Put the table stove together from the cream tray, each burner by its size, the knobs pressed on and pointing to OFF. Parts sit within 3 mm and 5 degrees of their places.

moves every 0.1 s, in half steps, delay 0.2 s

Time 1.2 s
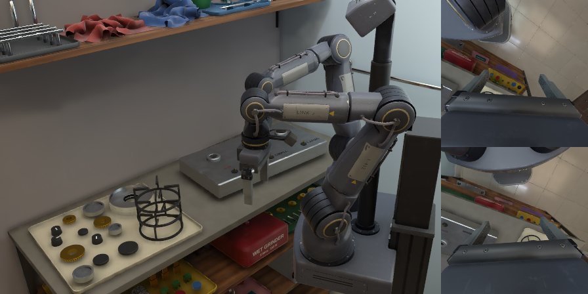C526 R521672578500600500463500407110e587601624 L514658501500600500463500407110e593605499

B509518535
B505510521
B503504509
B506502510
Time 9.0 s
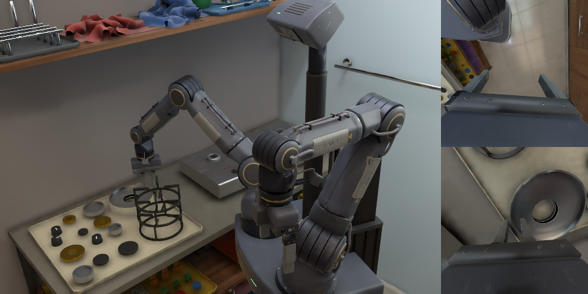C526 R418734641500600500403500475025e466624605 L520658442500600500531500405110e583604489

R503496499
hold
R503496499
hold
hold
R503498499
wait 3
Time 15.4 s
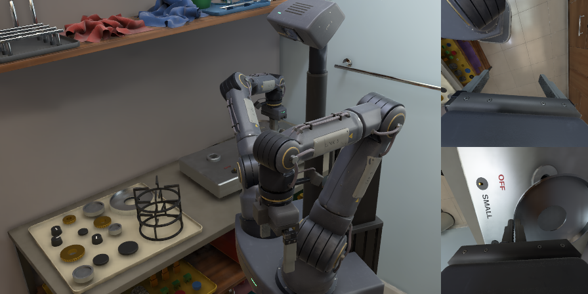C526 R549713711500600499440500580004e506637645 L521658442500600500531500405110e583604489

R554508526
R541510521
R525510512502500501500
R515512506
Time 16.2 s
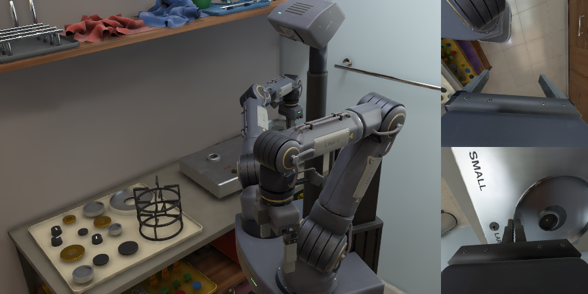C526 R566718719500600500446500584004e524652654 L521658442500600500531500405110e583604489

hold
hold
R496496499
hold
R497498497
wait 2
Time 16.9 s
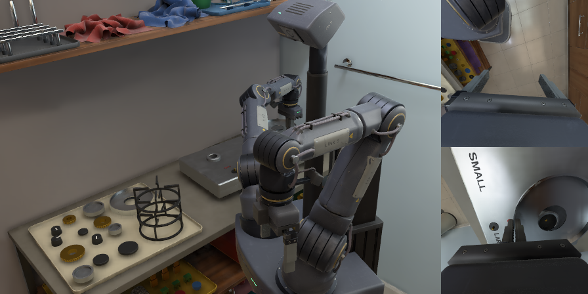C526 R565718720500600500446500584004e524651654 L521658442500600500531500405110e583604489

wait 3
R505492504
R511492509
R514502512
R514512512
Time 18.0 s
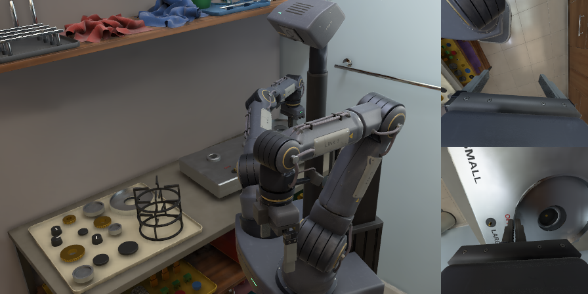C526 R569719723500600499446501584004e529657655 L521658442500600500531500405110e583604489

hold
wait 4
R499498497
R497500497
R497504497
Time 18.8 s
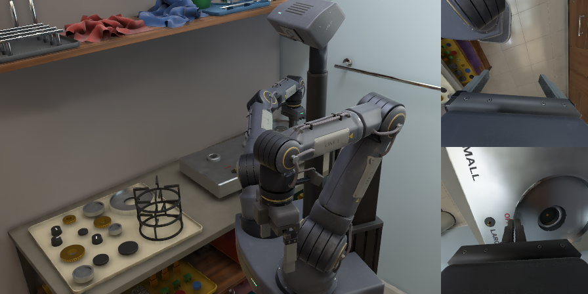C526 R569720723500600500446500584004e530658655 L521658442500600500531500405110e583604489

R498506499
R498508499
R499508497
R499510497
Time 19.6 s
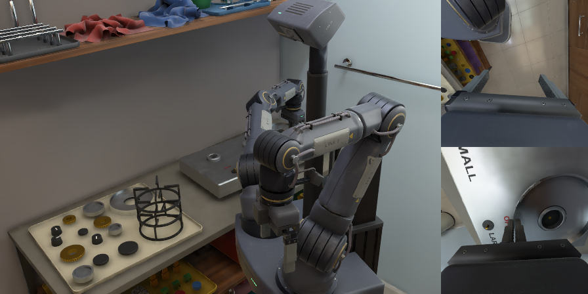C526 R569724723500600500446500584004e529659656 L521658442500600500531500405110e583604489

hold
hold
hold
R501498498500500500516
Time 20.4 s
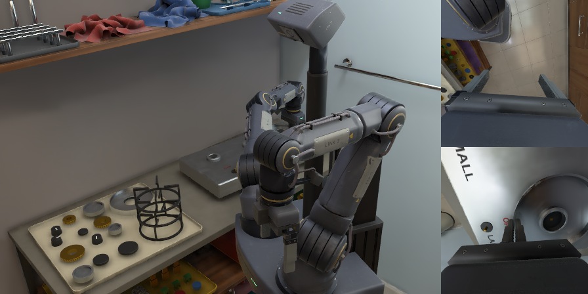C526 R569726723500600500446500584004e530660656 L521658442500600500531500405110e583604489

hold
hold
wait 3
R499482497500500500506
R495464496
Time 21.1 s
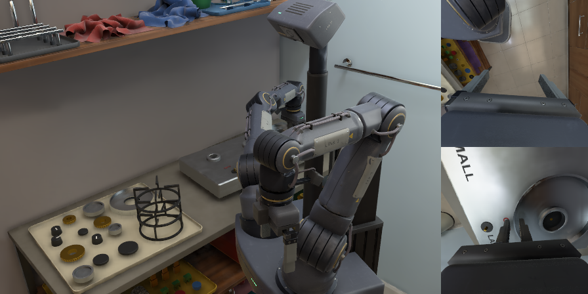C526 R569726723500600500446500584020e530660656 L521658442500600500531500405110e583604489

R483458489500498500500
R466462478500494500500
R441468465500488500500e422442479
R422476453500482500500
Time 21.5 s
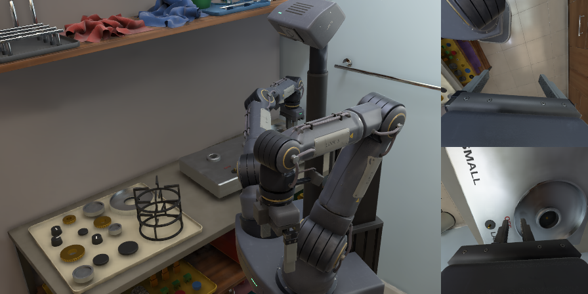C526 R567720722500600499445500583026e528656655 L521658442500600500531500405110e583604489

R408482444500476500500
R405488440500474500500
R405492440500472500500
R405494440500470500500
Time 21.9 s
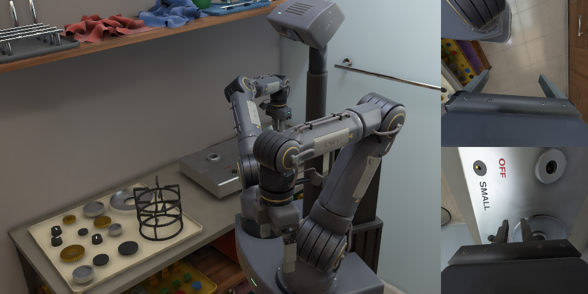C526 R549715712500600500433500574026e510641649 L521658442500600500531500405110e583605489

R407496441498470499500
R405496442498468499500
R407496443500466500500
R405498442500466500500
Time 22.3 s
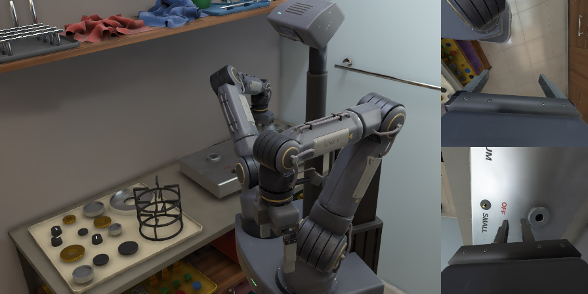C526 R529714699500600500418500557026e498627636 L521658442500600500531500405110e583605489

R407500443500466500500
R407502443498464499500
R407502443497462501500
R410504444499464502500
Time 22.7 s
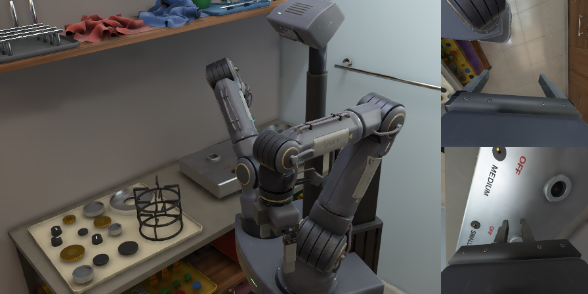C526 R508715687500600501406500533026e494616622 L521658442500600500531500405110e583605489

R412504445500464500500
R408506444500462500500
R410506446500464500500
R410508446500464500500
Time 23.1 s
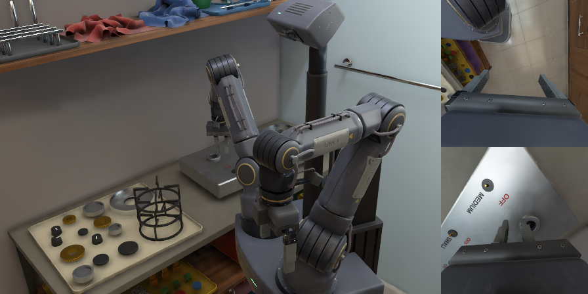C526 R488716675500600500400500505026e496610613 L521658442500600500531500405110e583605489

R411510447500464500500
R408512444499462502500
R410512444499464502500
R408514444500464500500
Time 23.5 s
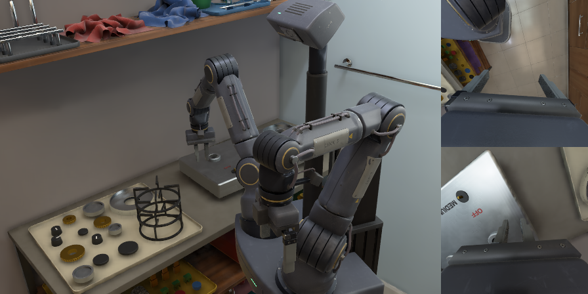C526 R468718663500600500403501478026e495609609 L521658442500600500531500405110e583605489

R408514445500464500500
R407516443500464500500
R407516443500464500500
R410516446499466502500
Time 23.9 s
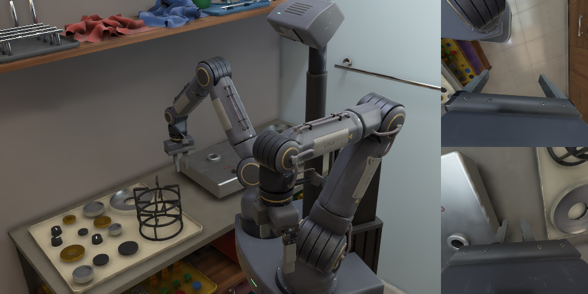C526 R447721651500600500412500452026e489610608 L521658442500600500531500405110e583605489

R410516444499468502500
R408516444500470500500
R408516445500472500500
R411516447499474502500
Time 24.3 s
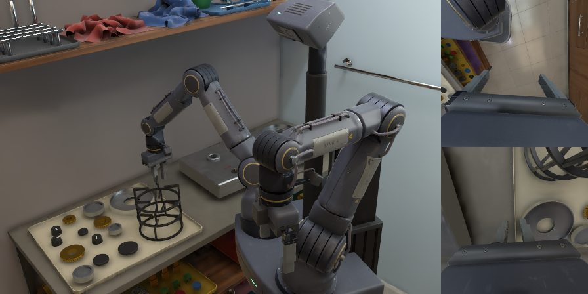C526 R427725639500600500428500431026e478615606 L520658442500600500531500405110e583605489

R412514445499474502500
R416514447500478500500
R424512454500484500500
R434512460499488502500
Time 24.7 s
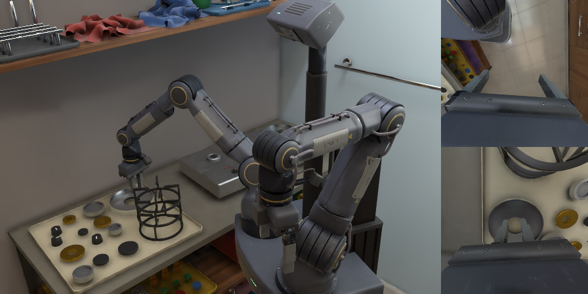C526 R407729627501600500443500418026e466623603 L520658442500600500531500405110e583605489

R446512468
R457512472
R474512483
R487512490
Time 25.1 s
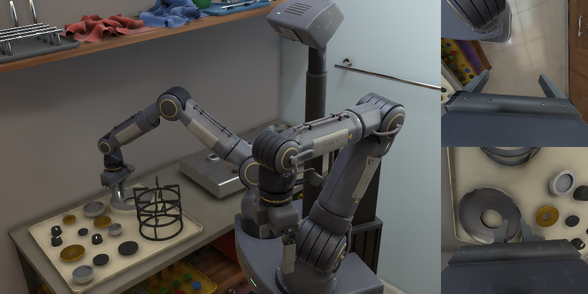C526 R393732619501600500449500414026e456631599 L520658442500600500531500405110e583605489

R495508496
hold
hold
hold
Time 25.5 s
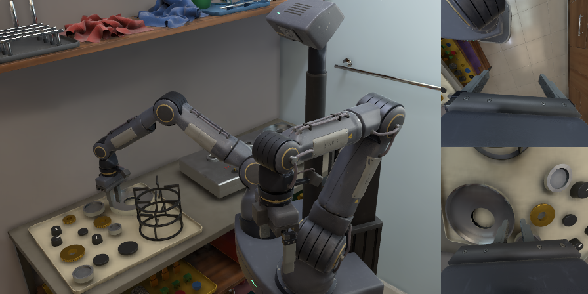C526 R390735617500600500449500414026e453635598 L520658442500600500531500405110e583605489

hold
hold
R504498500
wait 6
R502508501
R502520501
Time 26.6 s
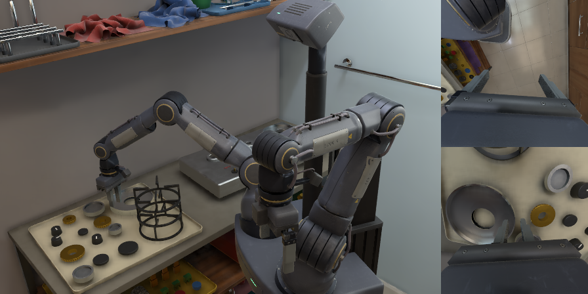C526 R390735617500600500449500414026e454634598 L520658442500600500531500405110e583605489

R503530499
R503532499
R502522501
R502510501
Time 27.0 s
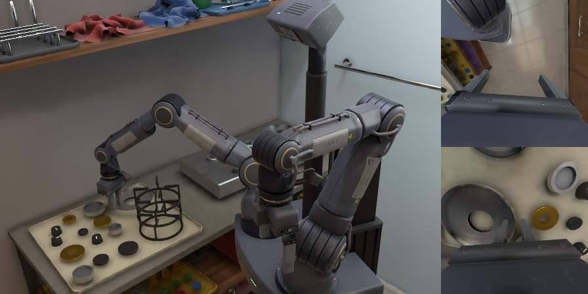C526 R390740617500600500449500414026e452636598 L520658442500600500531500405110e583605489

R502502501
hold
hold
R503498499502500501474
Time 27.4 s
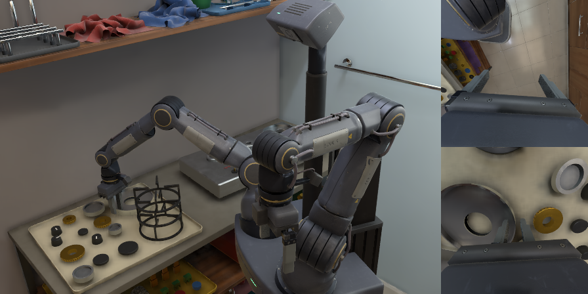C526 R390743617500600500449500414026e451638598 L520658442500600500531500405110e583605489

hold
hold
hold
hold
hold
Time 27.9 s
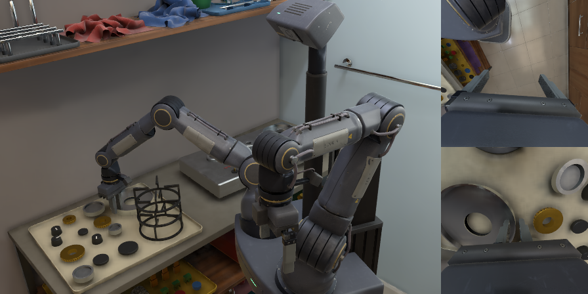C526 R390743617500600500449500414013e451638598 L520658442500600500531500405110e583605489

hold
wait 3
R502476501
R505456504
R510442517500504500500
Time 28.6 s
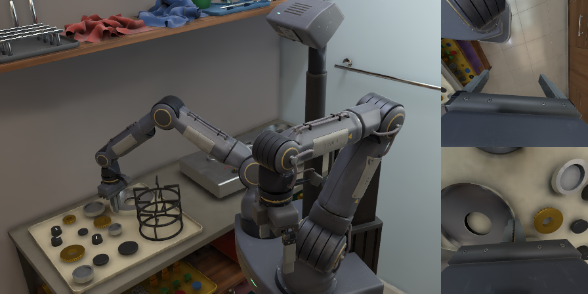C526 R390743617500600500449500414003e451638598 L520658442500600500531500405110e583605489

R519440533500508500500
R531442556500512500500
R545450576500516500500
R554460586501518498500
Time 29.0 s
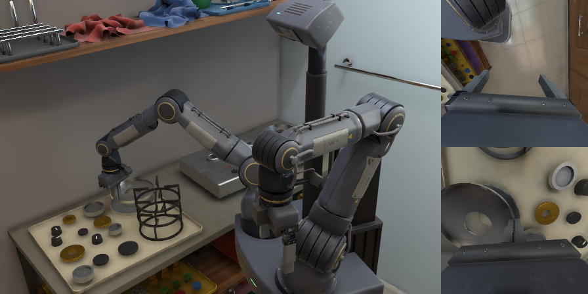C526 R392732621500600500446500416003e456632599 L520658442500600500531500405110e583605489

R557466588501520498500
R563470586500522500500
R569472586500524500500
R571474580503524499500
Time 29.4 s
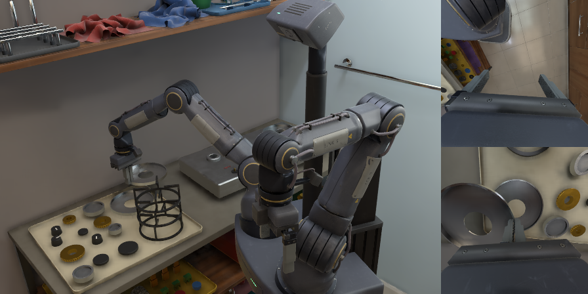C526 R402723638500600500436500424003e463627606 L520658442500600500531500405110e583605489

R572474579503524499500
R574476577501524498500
R579478577501526498500
R580480573500526500500
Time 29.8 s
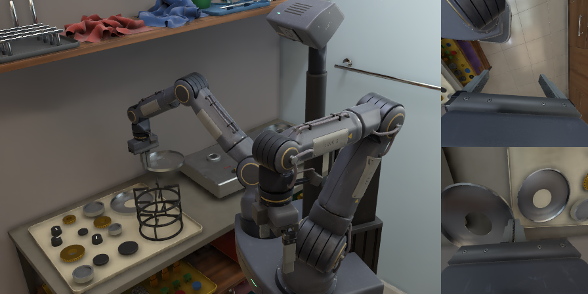C526 R417718657500600500423500437003e471623611 L520658442500600500531500405110e583605489

R582484570500526500500
R584486570503526499500
R583486568503524499500
R585490567500524500500
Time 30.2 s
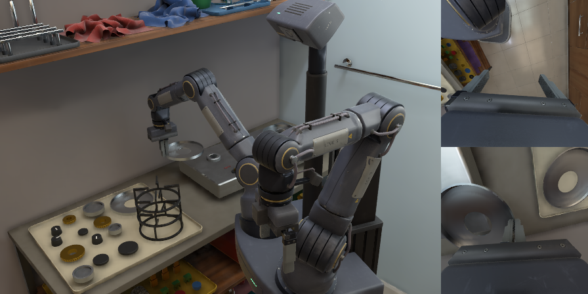C526 R434714673500600499412500453003e477622617 L520658442500600500531500405110e583605489

R588494566500526500500
R590496560501524498500
R591498558501522498500
R595498558501522498500
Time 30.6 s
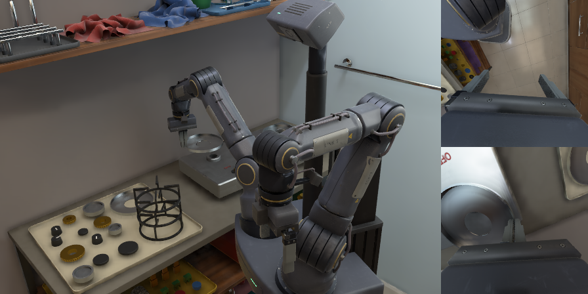C526 R453712689500600500404500471003e482623622 L521658442500600500531500405110e583605489

R596500552502522501500
R597504548502520501500
R593506542501516498500
R585510534501512498500
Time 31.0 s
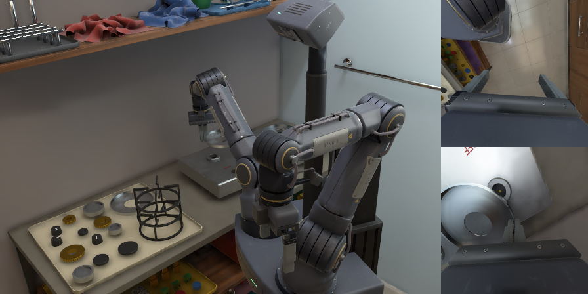C526 R473713701500600500401500488003e486626629 L520658442500600500531500405110e583605489

R576512526501510498500
R561518520501508498500
R544522514
R527522507
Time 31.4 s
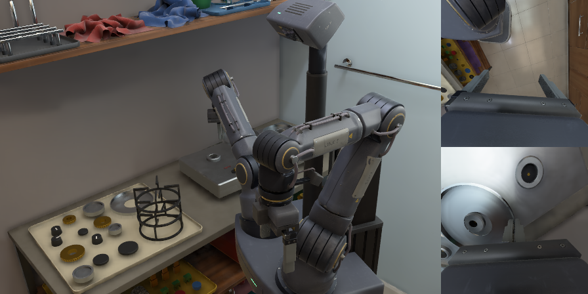C526 R492715709500600500400500498003e491630636 L521658442500600500531500405110e583605489

R513518501
R504508500
R501500498500500500500
hold
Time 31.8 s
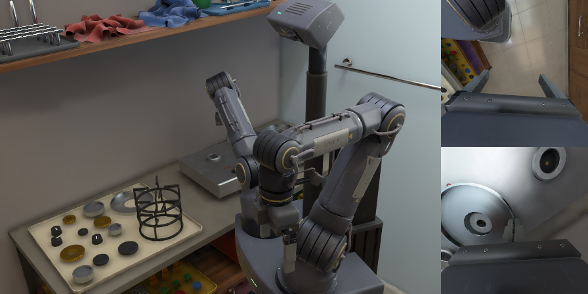C526 R499720712500600500400500500003e493633639 L521658442500600500531500405110e583605489

R501498498
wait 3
R499498497
hold
hold
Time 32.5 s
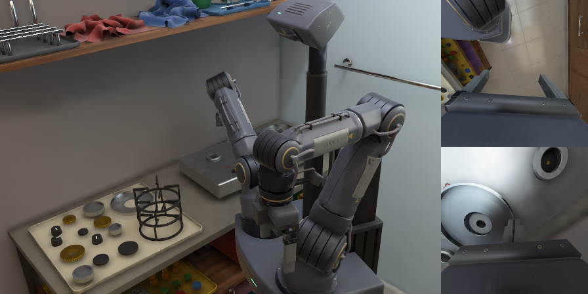C526 R499721712500600500400500500003e493633639 L521658442500600500531500405110e583605489

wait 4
R502498501
R502498505
R501500507
R502500505
R502502501
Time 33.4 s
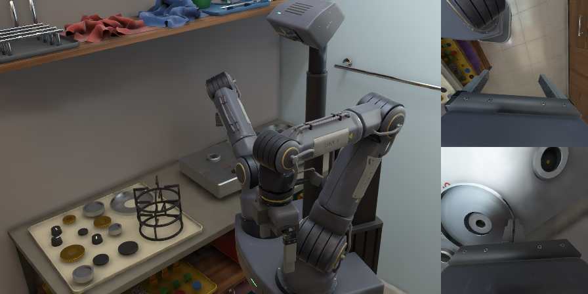C526 R499721712500600500400500500003e493634639 L521658442500600500531500405110e583605489

R501504498
R501508498
R501508498
R501508498
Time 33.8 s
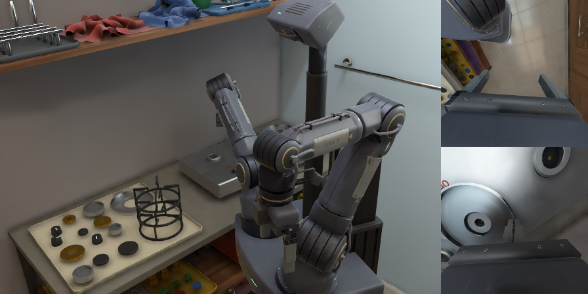C526 R499722713500600500400500500003e493635640 L521658442500600500531500405110e583605489

R501508498
R501510498
R501510496
R501508498
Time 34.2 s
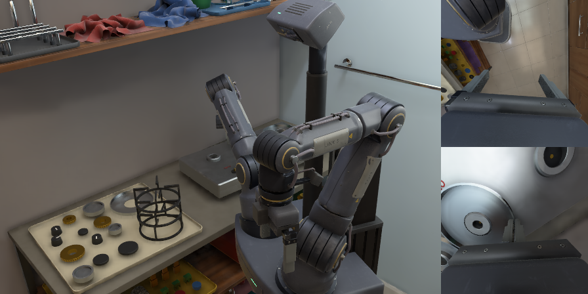C526 R499724713500600500400500500003e493636641 L521658442500600500531500405110e583605489

R501504498
hold
hold
R501498498500500500516
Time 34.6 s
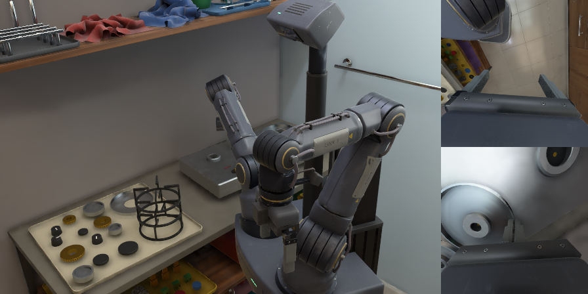C526 R499727713500600500400500500003e493637641 L521658442500600500531500405110e583605489

hold
hold
hold
hold
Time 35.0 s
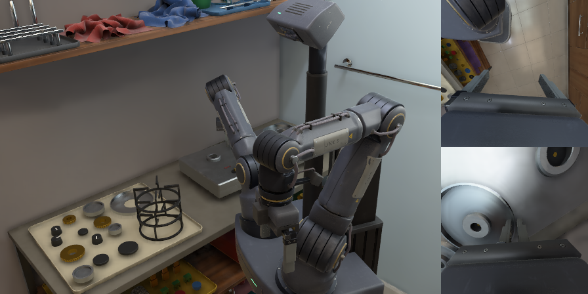C526 R499727713500600500400500500018e493637641 L521658442500600500531500405110e583605489

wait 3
R501482498500500500507
R497464497
R488458487500498500500
R472462474500494500500
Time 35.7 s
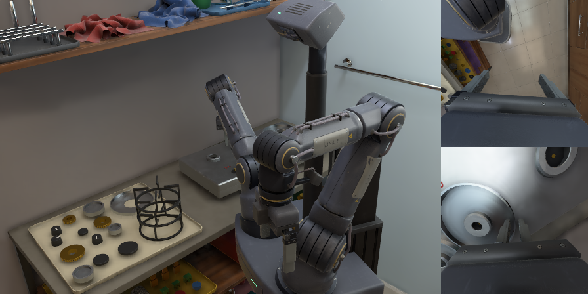C526 R499724713500600500400500500019e493636641 L521658442500600500531500405110e583605489

R451470456500490500500
R434476439500486500500
R424484431500482500500
R421490427500480500500
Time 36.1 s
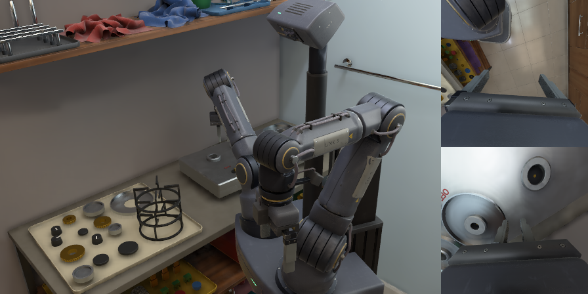C526 R491717706500600500400500494026e491629635 L521658442500600500531500405110e583605489

R420494427500478500500
R420496427499478502500
R418498426499476502500
R423500430500476500500
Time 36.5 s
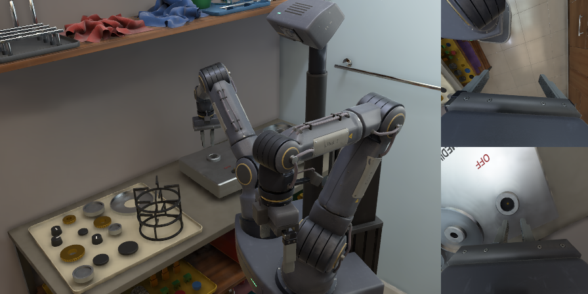C526 R473715690500600500402500479026e489620624 L521658442500600500531500405110e583605489

R420502427498474499500
R420504427498474499500
R421510427500474500500
R421512429500472500500
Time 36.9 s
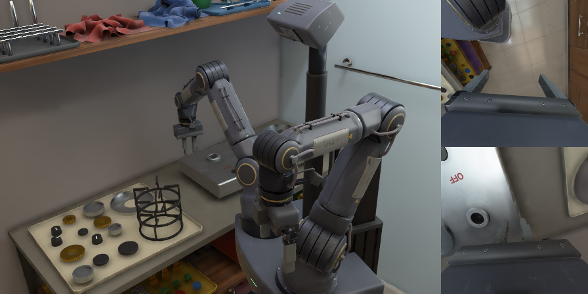C526 R455716675500600500408500461026e487616617 L521658442500600500531500405110e583605489

R421514427500472500500
R421516429500474500500
R421520429499474502500
R423522430499474502500
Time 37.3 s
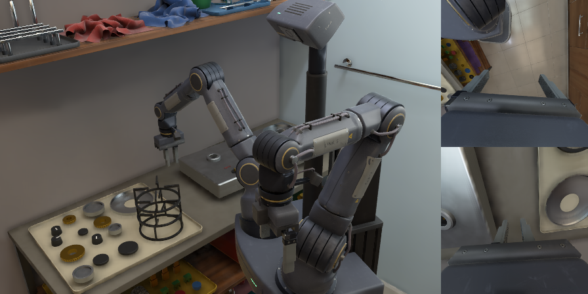C526 R438719659501600500418501442026e483616613 L521658442500600500531500405110e583605489

R425522429500476500500
R423522430500476500500
R423522430499478502500
R424522431499478502500
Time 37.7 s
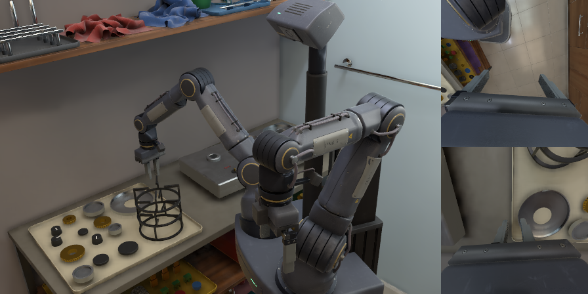C526 R420724644501600500431501428026e475619609 L520658442500600500531500405110e583605489

R424520431500480500500
R427520434500482500500
R437520442500486500500
R447520450501490503500
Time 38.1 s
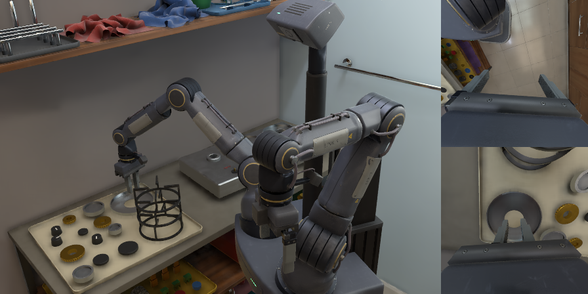C526 R403729628501600500443500418026e464626605 L520658442500600500531500405110e583605489

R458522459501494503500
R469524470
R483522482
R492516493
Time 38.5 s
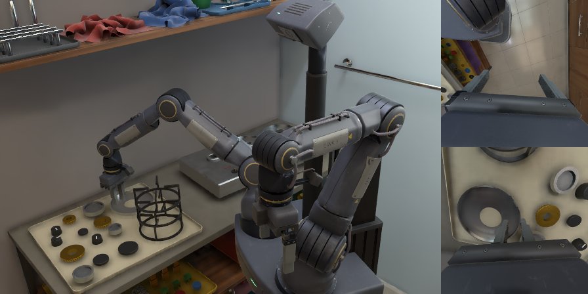C526 R392735618500600500449500414026e456633600 L520658442500600500531500405110e583605489

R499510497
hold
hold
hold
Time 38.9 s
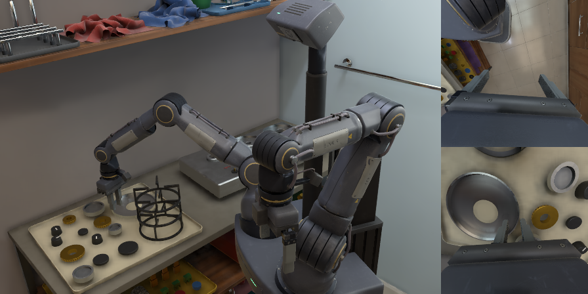C526 R390738617500600500449500414026e453636599 L520658442500600500531500405110e583605489

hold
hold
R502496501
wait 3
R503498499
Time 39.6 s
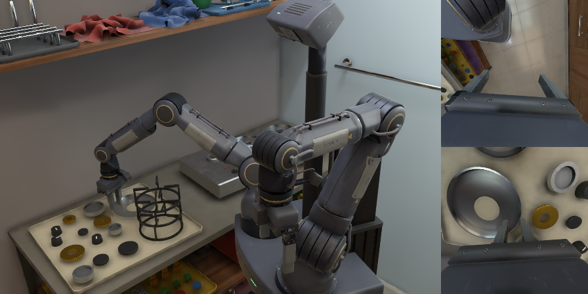C526 R390738617500600500449500414026e453636599 L520658442500600500531500405110e583605489

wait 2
R507486505500498500500
R511476515500496500500
R523474533500492500500
R534476548500490500500
R545474566500486500500
